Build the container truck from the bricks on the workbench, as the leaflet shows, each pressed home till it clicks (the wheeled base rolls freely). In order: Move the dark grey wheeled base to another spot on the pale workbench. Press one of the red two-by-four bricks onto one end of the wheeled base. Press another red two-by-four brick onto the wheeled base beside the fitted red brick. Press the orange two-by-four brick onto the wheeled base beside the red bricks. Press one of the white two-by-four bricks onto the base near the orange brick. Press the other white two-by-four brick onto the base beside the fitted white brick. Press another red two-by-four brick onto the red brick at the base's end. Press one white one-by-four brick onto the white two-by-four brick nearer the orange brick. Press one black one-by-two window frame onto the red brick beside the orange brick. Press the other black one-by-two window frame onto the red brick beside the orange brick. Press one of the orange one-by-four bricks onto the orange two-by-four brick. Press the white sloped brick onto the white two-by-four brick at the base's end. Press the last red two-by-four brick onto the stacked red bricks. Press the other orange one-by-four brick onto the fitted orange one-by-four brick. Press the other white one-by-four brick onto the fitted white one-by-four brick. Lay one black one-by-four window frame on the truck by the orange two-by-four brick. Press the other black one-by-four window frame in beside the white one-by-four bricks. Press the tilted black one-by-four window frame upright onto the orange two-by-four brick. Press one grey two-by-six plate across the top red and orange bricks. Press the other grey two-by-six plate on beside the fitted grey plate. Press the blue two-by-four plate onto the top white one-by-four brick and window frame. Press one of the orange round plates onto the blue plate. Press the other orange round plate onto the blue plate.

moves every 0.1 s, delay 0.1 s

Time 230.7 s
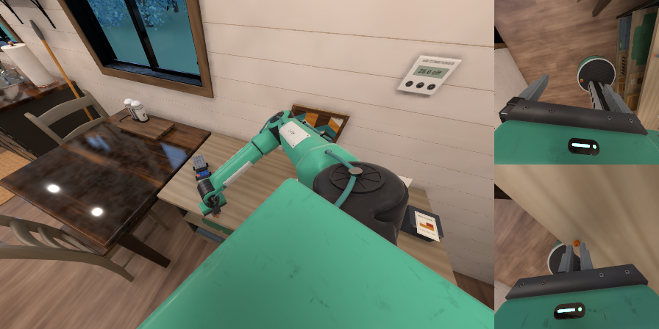C549 R463693337500600500584500555013e535590373 L376577222500600501570499571110e374539131 E454549

R501513500
hold
hold
R502502500500500500487
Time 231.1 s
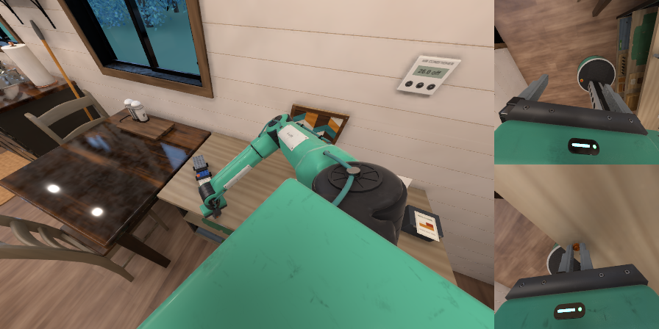C549 R463697337500600500584500555013e534593372 L376577222500600501570499571110e374539131 E454549

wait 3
R502502500
hold
hold
R501486503
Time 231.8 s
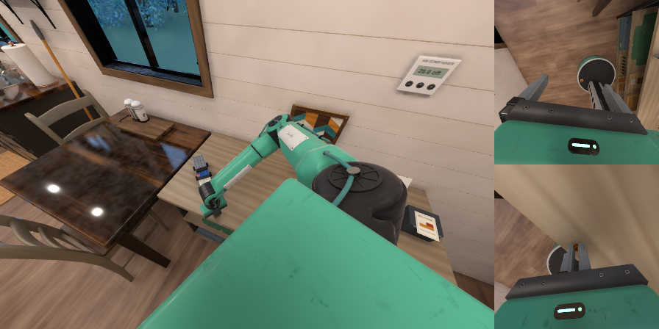C549 R463697337500600500584500555008e534593372 L376577222500600501570499571110e374539131 E454549

R499471509500501500500e504483506
R493460522500503500500e507474509
R490459534500504500500e506474508
R487464543500505500500e505478506
